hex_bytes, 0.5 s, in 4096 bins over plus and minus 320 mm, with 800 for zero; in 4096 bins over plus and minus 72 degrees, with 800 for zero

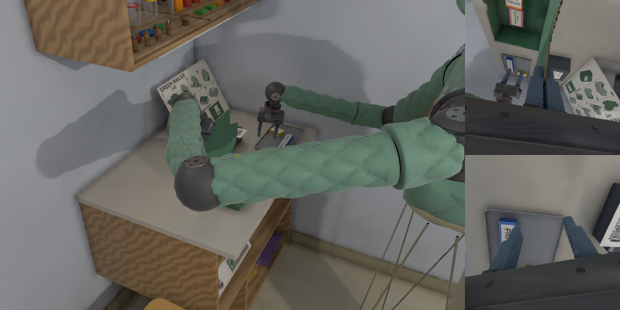R 159 950 1608, -12 99 3, -99 -12 7, 58. L -88 782 1312, 26 82 51, -89 0 46, 2. Base. Camera 1048, 0 55 84, 100 -1 0

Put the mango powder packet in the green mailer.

4B86C088E87886B37C7917FE801803800800800FEF800800800
